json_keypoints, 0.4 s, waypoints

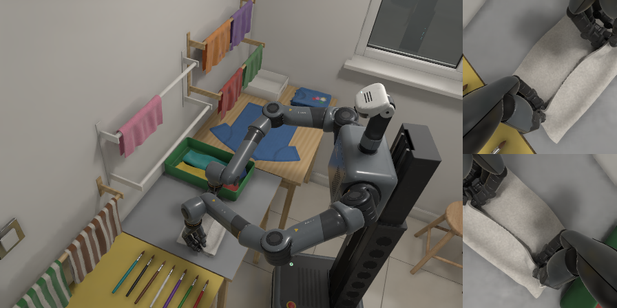R 543 9 32, -61 10 -78, 78 -12 -62, 0, tips 17 41 122, 24 54 125, 6 57 124, -13 50 121. L 591 184 30, -56 26 -79, -71 35 62, 0, tips 17 -46 121, 24 -57 124, 6 -55 124, -13 -51 121. Base. Camera 465 1039 1346, 4 -73 -68, -99 -12 7
{"right": {"points": [616.4, -2.0, 126.3, 535.1, 10.6, 38.4, 550.6, 8.2, 26.0], "thumb": [16.9, 41.1, 122.3], "index": [24.1, 54.4, 124.7], "middle": [5.6, 57.1, 124.5], "ring": [-12.8, 49.8, 121.2]}, "left": {"points": [657.6, 151.9, 124.1, 583.7, 187.1, 35.7, 597.9, 180.2, 23.4], "thumb": [17.1, -45.9, 120.7], "index": [24.4, -56.8, 124.2], "middle": [5.6, -55.0, 123.6], "ring": [-12.9, -50.6, 121.1]}, "base": [0.0, 0.0, 0.000]}

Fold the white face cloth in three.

{"right": {"points": [612.0, -0.5, 126.4, 530.9, 12.1, 38.4, 546.4, 9.7, 26.0], "thumb": [21.5, 68.5, 108.4], "index": [22.2, 36.2, 116.4], "middle": [5.6, 46.7, 119.6], "ring": [-13.0, 50.6, 121.2]}, "left": {"points": [659.4, 152.2, 124.2, 585.7, 187.3, 35.7, 599.9, 180.4, 23.4], "thumb": [21.2, -67.9, 108.4], "index": [23.5, -39.7, 116.9], "middle": [5.6, -47.7, 120.4], "ring": [-13.0, -50.5, 121.1]}, "base": [0.4, 0.1, 0.000]}
